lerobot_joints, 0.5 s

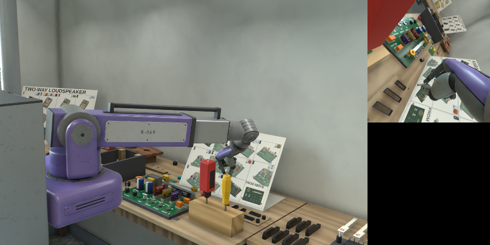R joints 20 85 113 40 -84 -120, 655 -91 136, 31 -2 -95, 1 100 -2, 0, tips 20 40 122, 22 57 121, 6 29 74, -8 26 70, -18 29 63. Torso joints 690. Base. Camera -557 -982 646, 72 67 -21, 69 -73 3
{"j1.pos": 19.7, "j2.pos": 84.5, "j3.pos": 112.9, "j4.pos": 40.0, "j5.pos": -83.5, "j6.pos": -120.0, "grip.pos": 0, "thumb_x.pos": 20.4, "thumb_y.pos": 40.1, "thumb_z.pos": 122.2, "index_x.pos": 21.8, "index_y.pos": 56.8, "index_z.pos": 121.3, "middle_x.pos": 5.5, "middle_y.pos": 28.9, "middle_z.pos": 74.0, "ring_x.pos": -7.9, "ring_y.pos": 26.2, "ring_z.pos": 70.0, "little_x.pos": -17.6, "little_y.pos": 28.7, "little_z.pos": 63.1, "t1.pos": 689.9, "forward.pos": 0.0, "left.pos": 0.0, "turn_left.pos": 0.0}

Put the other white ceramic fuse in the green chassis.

{"j1.pos": 8.2, "j2.pos": 84.5, "j3.pos": 101.9, "j4.pos": 39.6, "j5.pos": -89.5, "j6.pos": -126.8, "grip.pos": 0, "thumb_x.pos": 21.7, "thumb_y.pos": 48.4, "thumb_z.pos": 118.9, "index_x.pos": 21.1, "index_y.pos": 49.6, "index_z.pos": 119.0, "middle_x.pos": 5.8, "middle_y.pos": 29.3, "middle_z.pos": 73.8, "ring_x.pos": -8.3, "ring_y.pos": 26.5, "ring_z.pos": 68.3, "little_x.pos": -17.3, "little_y.pos": 29.3, "little_z.pos": 65.0, "t1.pos": 689.9, "forward.pos": -0.1, "left.pos": -0.2, "turn_left.pos": 0.0}
